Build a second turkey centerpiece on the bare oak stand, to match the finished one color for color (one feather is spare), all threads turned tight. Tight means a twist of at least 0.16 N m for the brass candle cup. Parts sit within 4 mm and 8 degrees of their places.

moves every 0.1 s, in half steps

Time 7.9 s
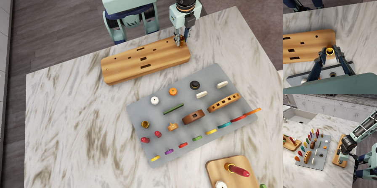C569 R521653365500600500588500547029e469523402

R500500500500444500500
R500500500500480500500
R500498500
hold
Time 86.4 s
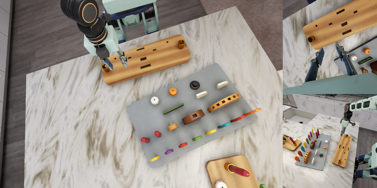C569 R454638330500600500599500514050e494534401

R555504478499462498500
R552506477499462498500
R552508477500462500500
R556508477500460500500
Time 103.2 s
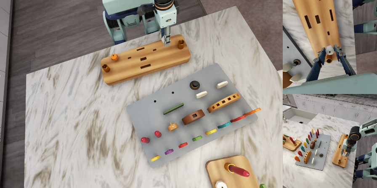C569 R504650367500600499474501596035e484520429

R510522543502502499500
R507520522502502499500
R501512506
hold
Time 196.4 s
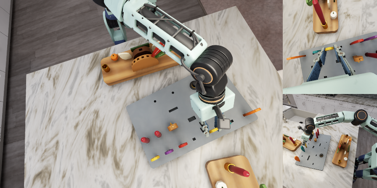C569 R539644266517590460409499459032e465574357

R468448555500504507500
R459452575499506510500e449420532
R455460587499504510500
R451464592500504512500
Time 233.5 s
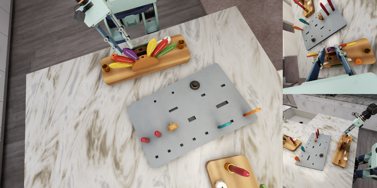C569 R462620341541582459409534477039e386540439

R504408476499498503500
R535420469498498504504e522480470
R567448463497496507500
R591474457495496508500
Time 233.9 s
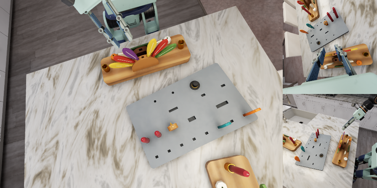C569 R469604334539582459408530475043e390535433

R599498458495496508500
R601510461495496508500
R600518459495496508500
R600524459495496508500
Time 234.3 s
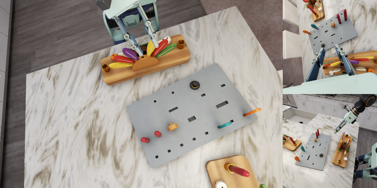C569 R490605326535584458407524471043e410525419

R598526460496496505500e591482434
R598528460496496505500e584494431
R595530460495496508500e582504431
R596532462495496508500e581512429
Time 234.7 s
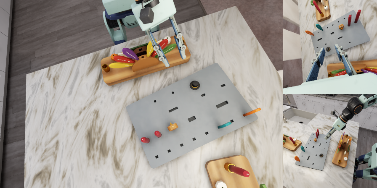C569 R511611317532585458407518468043e428523404

R596534462495496508500e577522426
R593536461495496508500e573530429
R595536460494496506500e574538430
R593536461494496506500e575544435
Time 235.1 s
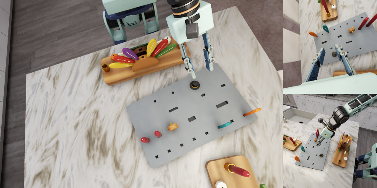C569 R532618308528585456407512465043e445530387

R593536461495496508500
R593536461497496507500
R593538461497496507500
R591542460495496508500
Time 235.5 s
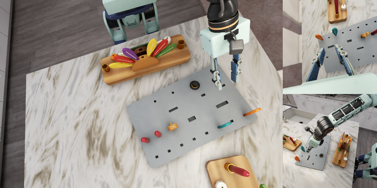C569 R552625300525586456408507462043e462542375

R594546458494496506500
R587546458496496505500
R570544461496496505500e574578475
R551540468
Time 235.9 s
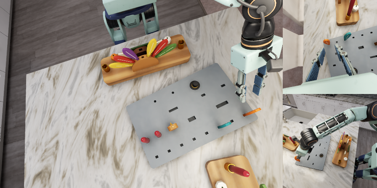C569 R570634292522587455409502459043e481559368

R533534477497498502500
R515522486
hold
hold
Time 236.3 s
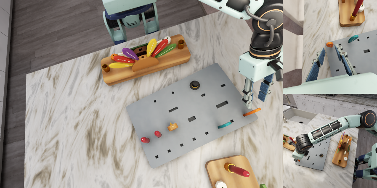C569 R575639288521587455409500458043e487565367

hold
hold
R501512494
R504526488
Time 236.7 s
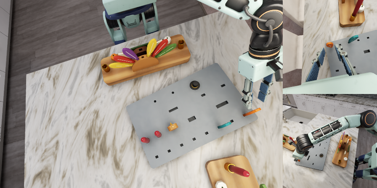C569 R574640288521586454409500458043e487566367

R509540480
R511544477
R510540482
R508528486
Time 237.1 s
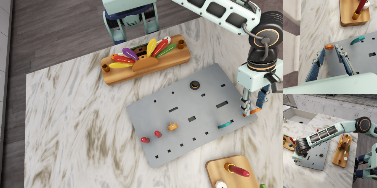C569 R576649284521587455409500458043e491574365

R504514491497502499500
R501504497
hold
hold
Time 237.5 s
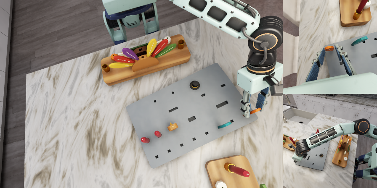C569 R577650283521586453409500459043e492575365

hold
R500500500500500500487
hold
hold
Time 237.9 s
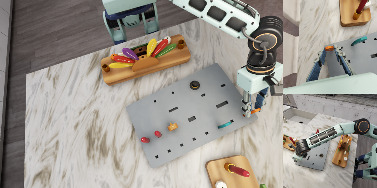C569 R577650283521586453409500459033e492575365

hold
R500500500500498500494
hold
hold
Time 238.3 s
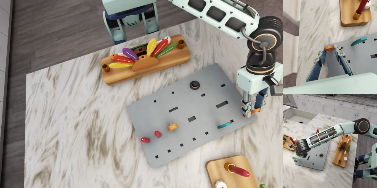C569 R577650283521586454409500458033e492575365

hold
R501494502
R501484502
R500474500
R498466501
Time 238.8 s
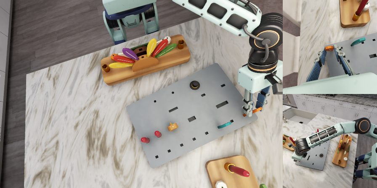C569 R577647283521586453409500458033e492574366

R492454505500502500500
R480442513
R456438525e448436504
R438440536503504501500e425424509
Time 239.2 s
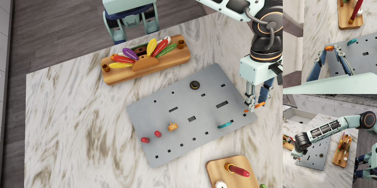C569 R572636286521586453409500459033e486564367

R422446546
R418454551503504501500
R417464552503504501500
R417470552503504501500
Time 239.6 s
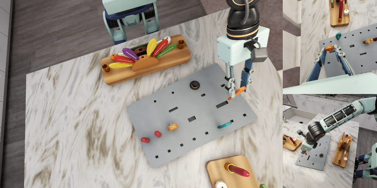C569 R555626296520586453408500462033e468546373

R414472551501506502500
R415474553
R415476553504504502500e439446557
R415478553504504502500e442450562
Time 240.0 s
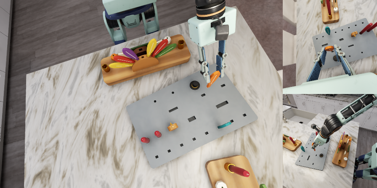C569 R537620307518586452406500465033e455531386

R412478552503506501500e447450573
R413476554
R413474554503504501500
R417476552503504501500
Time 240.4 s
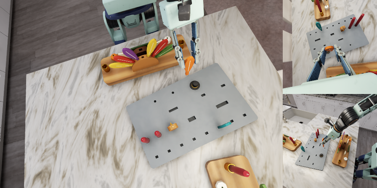C569 R518615319517586452405500468033e445520405

R434482541503504501500
R451488531501504502500
R459490525
R461490524
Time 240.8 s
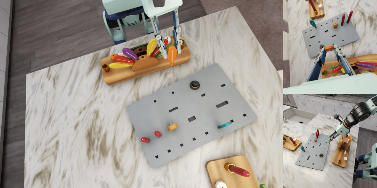C569 R506612327515586452405500470033e444515422

R465492519502502499500
R472496515
R476498515
R478496514500502500500
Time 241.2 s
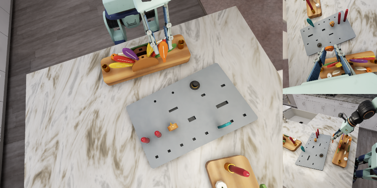C569 R499611331515587452404500471033e445513430

R476496515
R478496514
R478496514501502502500
R471498518
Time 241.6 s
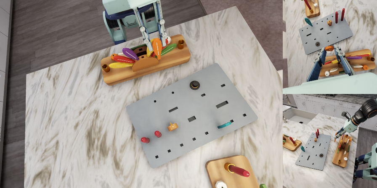C569 R494611334514587452404500472033e436514431

R446502531500504500500
R426508544
R426520544500504500500
R446532534
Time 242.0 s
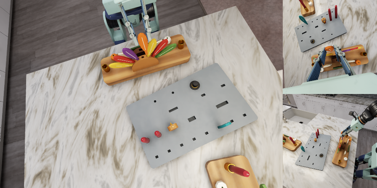C569 R481612342514586451403501474033e419518437

R474536519
R489530509
hold
R500504500
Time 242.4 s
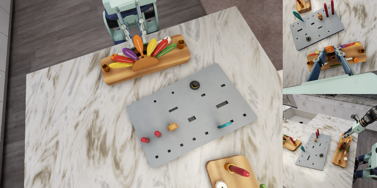C569 R477618344513587452403500475033e418518439

hold
hold
hold
R500504500
R500508500
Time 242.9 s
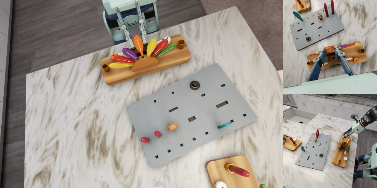C569 R477619344512587452403500475033e418518438

R500510500498500501500
R500510500
R500510500
R500510500
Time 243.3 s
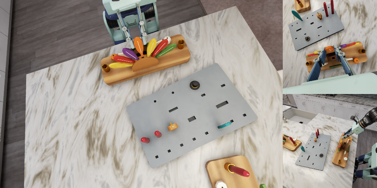C569 R477621344512586451403499475033e420517438

R500510500
R500510500
R500512500
R500512500
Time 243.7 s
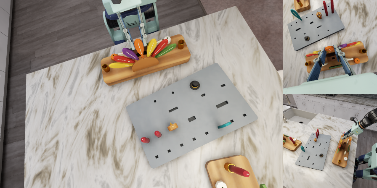C569 R477623344512587451403499475033e422517437

R500510500
R500510500
R500512500
R500512500
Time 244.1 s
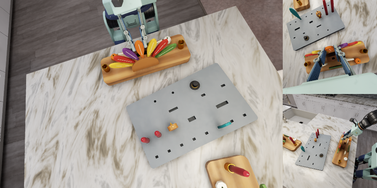C569 R477626344512587451403499475033e425516437

R500510500
R500508500
R500506500
hold
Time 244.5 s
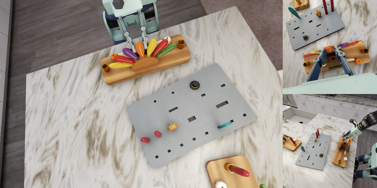C569 R477627344512586451403499475033e427515436

R500502500499502498500
hold
R500502500500500500500
R500502500500500500510
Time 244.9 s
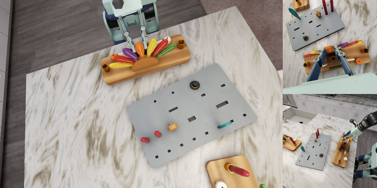C569 R477627344512586450403500475033e427515437

R500502500500500500505
hold
hold
R500498500
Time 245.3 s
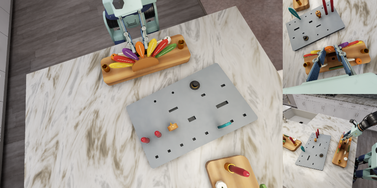C569 R477627344512586450403499475037e427515437

R500482500
R501462494
R507444477503498501500
R515440460506496501500
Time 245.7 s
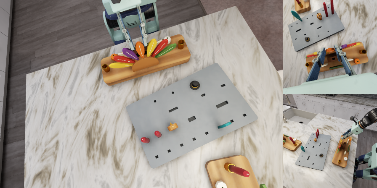C569 R478620342512586451403500475038e421517437

R524460443507496503500e531494462
R526484436508496505500e578482459
R526496436507496503513e593482461
R520502445503496501500
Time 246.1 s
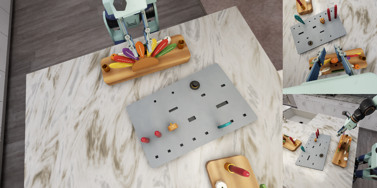C569 R483615330511589457404499472038e433515428

R513506457501496502500
R513512461503498501500e493514443
R515516463503498501500e474520436
R516518457503498501500e471528426
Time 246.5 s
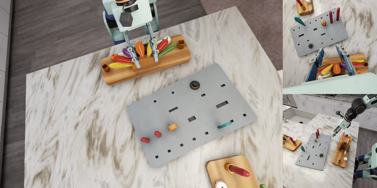C569 R486617321512591459405499470051e433517416

R523526439506496501500
R533540416508494502500
R535550408509492504500
R535550408508494505500
